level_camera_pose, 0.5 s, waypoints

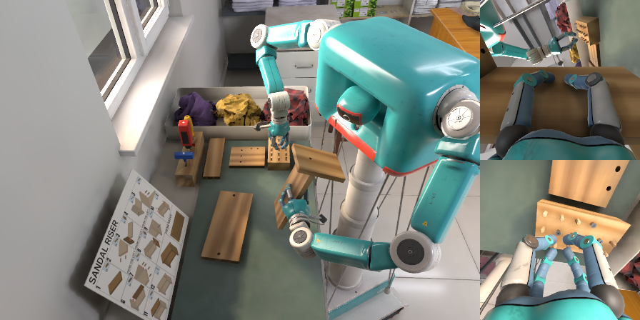R 94 980 1135, 1 100 1, 60 -1 80, 18, tips 0 -16 123, 15 0 123, 0 16 123, -16 0 123. L 108 891 807, -7 4 100, 38 93 -1, 19, tips 0 18 121, 20 0 122, 0 -14 122, -14 0 122. Base. Camera 1090, -5 68 73, 100 7 0
R523745534501600501560499580018t500500500i500500500m500500500r500500500 L527723452493504600538593499019t500500500i500500500m500500500r500500500 B500500500

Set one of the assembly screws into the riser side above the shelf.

R524745534501600501560499580018t500499500 L532732452494503600571570502004t500471479i458500463m500539460r539500462
